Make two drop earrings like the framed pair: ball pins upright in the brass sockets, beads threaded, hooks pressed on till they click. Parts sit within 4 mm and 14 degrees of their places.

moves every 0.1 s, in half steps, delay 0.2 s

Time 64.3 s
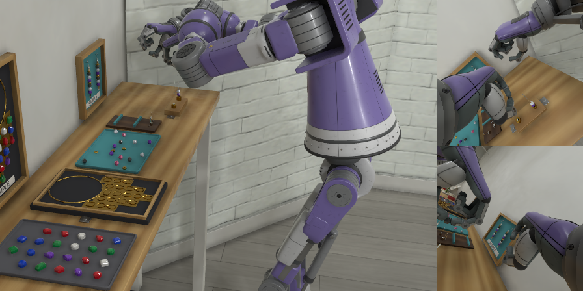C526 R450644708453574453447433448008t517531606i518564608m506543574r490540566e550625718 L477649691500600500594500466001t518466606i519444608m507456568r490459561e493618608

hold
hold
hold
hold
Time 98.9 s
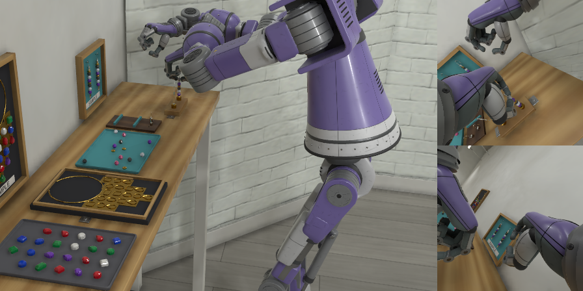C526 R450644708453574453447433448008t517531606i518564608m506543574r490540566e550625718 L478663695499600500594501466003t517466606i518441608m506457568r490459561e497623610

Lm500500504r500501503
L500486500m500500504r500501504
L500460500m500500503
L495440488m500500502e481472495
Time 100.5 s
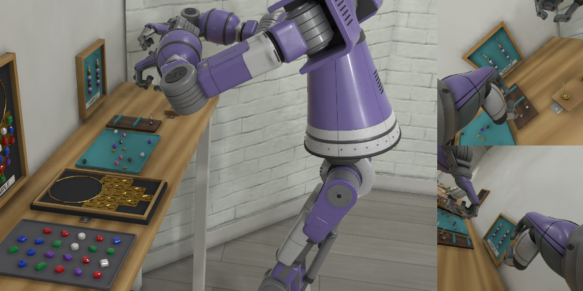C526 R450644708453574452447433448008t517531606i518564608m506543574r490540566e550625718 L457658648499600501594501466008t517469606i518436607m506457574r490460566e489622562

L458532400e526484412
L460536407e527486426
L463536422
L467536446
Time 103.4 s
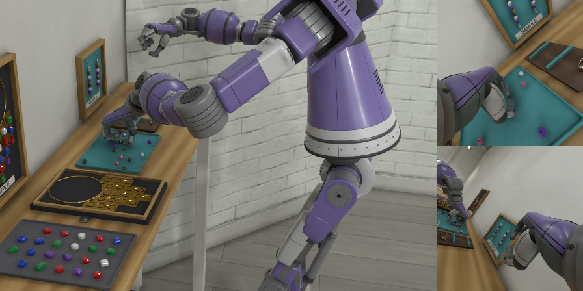C526 R450644708453574453447433448008t517531606i518564608m506543574r490540566e550625718 L441683617499600501594501466002t517466606i519442607m506457573r490460566e498623541

L502466507m500500497r500500497
L511456527r500499498
L525456552m500499498e480496530
L534454575t501498500r500499499e475502549
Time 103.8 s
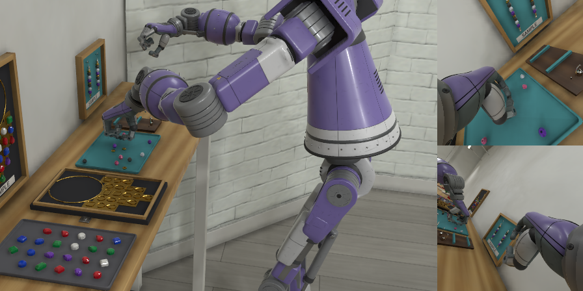C526 R450644708453574453447433448008t517531606i518564608m506543574r490540566e550625718 L442678618499600500594501466001t517466606i518443608m507457570r490460562e498622541

L539452590e472506565
L543452595
L544452594
L546450595
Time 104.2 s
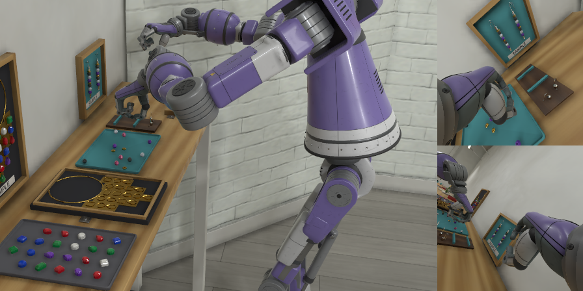C526 R450644708453574453447433448008t517531606i518564608m506543574r490540566e550625718 L449669634499600501594501466002t518466606i518443608m507456568r490459561e493622550

L544452597
L543454593e483490595
L544452594e488482596
L546454598e495482603
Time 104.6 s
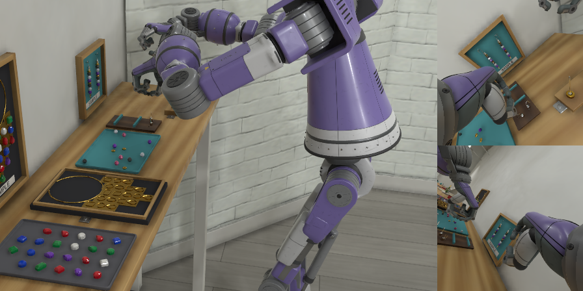C526 R450644708453574453447433448008t517531606i518564608m506543574r490540566e550625718 L460657657499600500594501466002t518466606i518443608m507456568r490459561e488623573

L545460600e504482605
L548476602e513486607
L548488602e522488604
L543500593e528490591
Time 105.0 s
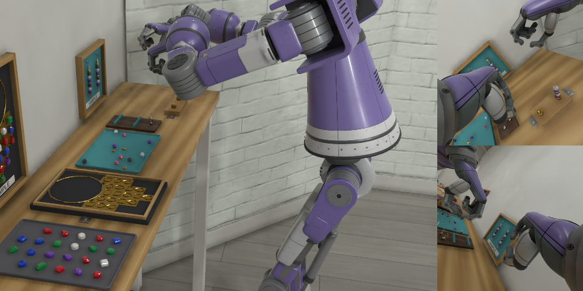C526 R450644708453574453447433448008t517531606i518564608m506543574r490540566e550625718 L468650675499600500594501466002t518466606i518443608m507456568r490459561e488620590

L537506580e530490577
L525516552e523496548
L511526525e509500518
L502520507e500500503
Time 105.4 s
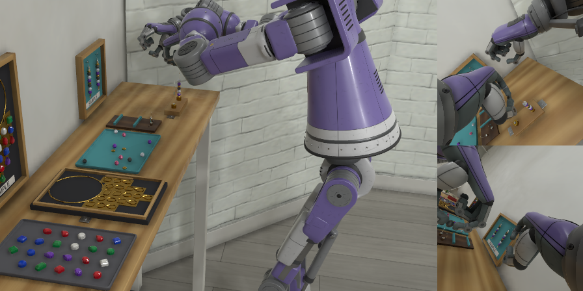C526 R450644708453574453447433448008t517531606i518564608m506543574r490540566e550625718 L477650693500600500594500466002t518466606i518443608m507456568r490459561e493618609

hold
hold
hold
L501502498
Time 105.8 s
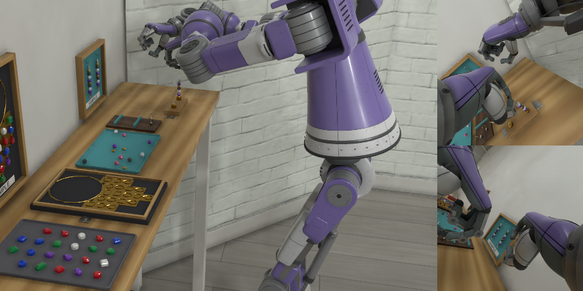C526 R450644708453574453447433448008t517531606i518564608m506543574r490540566e550625718 L477653695499600500594501466002t518466606i518443608m507456568r490459561e494617612

hold
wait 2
L500504500
L501510498
L501516498
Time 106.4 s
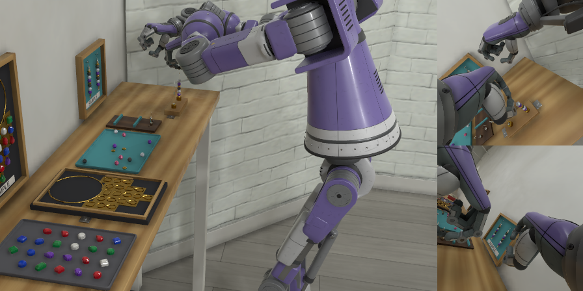C526 R450644708453574453447433448008t517531606i518564608m506543574r490540566e550625718 L478653695499600500594501466002t518466606i518443608m507456568r490459561e494618611

L500518500
L500526500
L500530500
L500524500
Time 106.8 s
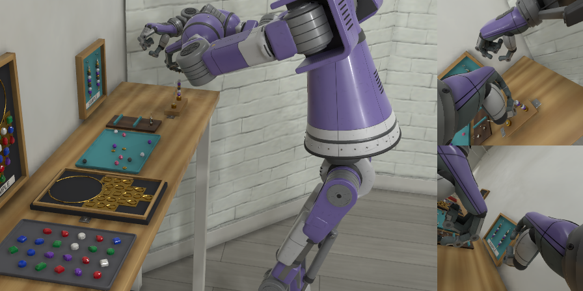C526 R450644708453574453447433448008t517531606i518564608m506543574r490540566e550625718 L478656695499600500594501466002t518466606i518443608m507456568r490459561e495619611

hold
L500500500
Lt500498499i501503498
Li501502499
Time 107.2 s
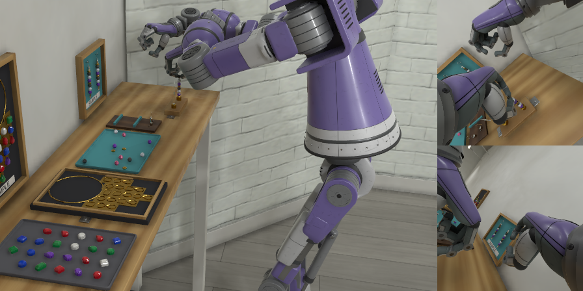C526 R450644708453574453447433448008t517531606i518564608m506543574r490540566e550625718 L478660695499600500594501466002t518466606i518443608m507456568r490459561e496621611

Lt500499500i500501500
Lt500501500i499499500
Lt500502500i499498500
Lt500503500i500497500
